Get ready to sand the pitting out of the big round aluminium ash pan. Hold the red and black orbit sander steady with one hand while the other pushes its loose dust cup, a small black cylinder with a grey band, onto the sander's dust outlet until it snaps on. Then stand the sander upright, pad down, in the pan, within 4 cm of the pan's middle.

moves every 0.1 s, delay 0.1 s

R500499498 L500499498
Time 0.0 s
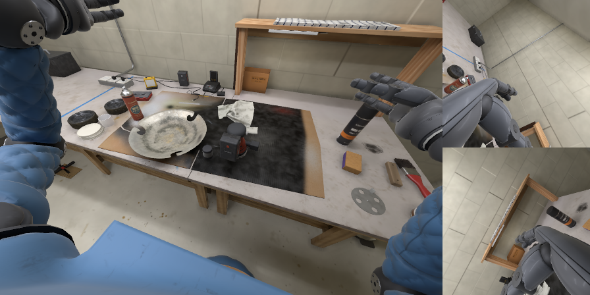C547 R576535332442493581578521559096t517487622i529606624m506607625r482607621e590606248 L445500362565491575574487434096t517513622i529394624m506393625r482393621e389564310

hold
Lr501511502
R501499499 Lr504542495
Lr505563468
Lr504551450
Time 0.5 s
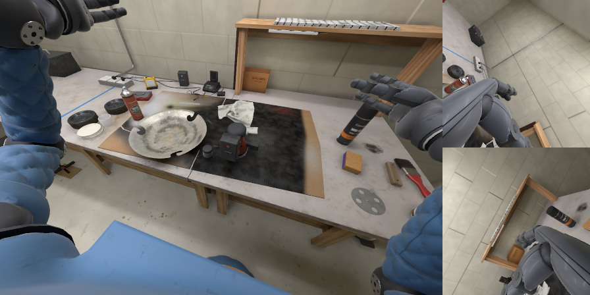C547 R576535332442493581578521559096t517487622i529606624m506607625r482607621e590606248 L445500361565491575574487434096t517513622i529394624m506393625r485424620e389564310

Lr501523457
hold
Lr500501493
Lr500499495
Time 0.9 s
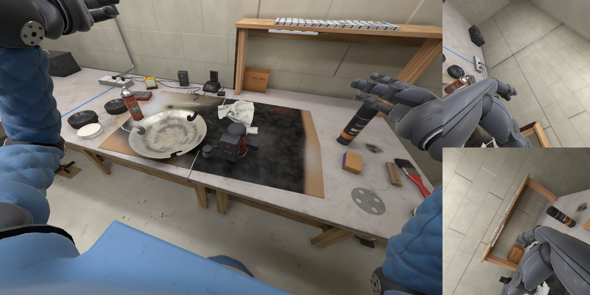C547 R576535332442493581578521558096t517487622i529606624m506607625r482607621e590606248 L445500361565491575574487434096t517513622i529394624m506393625r487461571e389564310

L503508500500503504500t500495501i500504501m500505500
L506523501501508510500
L507533501501511514500t500493502i500504501m500505500
L507535501501511514500t500494502i500503501m500502500
